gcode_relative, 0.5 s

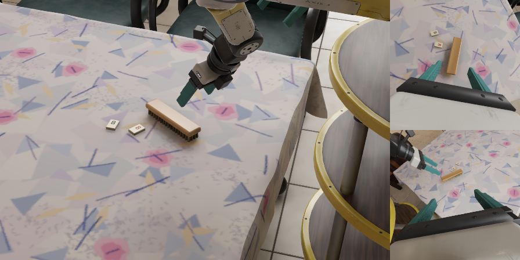R 458 -405 769, 52 53 -68, 70 -72 -3, 110. L 599 -131 655, 44 -28 -85, -55 -84 0, 77. Camera 276 1169 1532, 19 -78 -59, -97 -26 3

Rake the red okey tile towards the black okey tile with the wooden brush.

T1 G91 G1 X0.1 Y0.1 Z0.0
T2 G91 G1 X-0.2 Y0.6 Z1.4
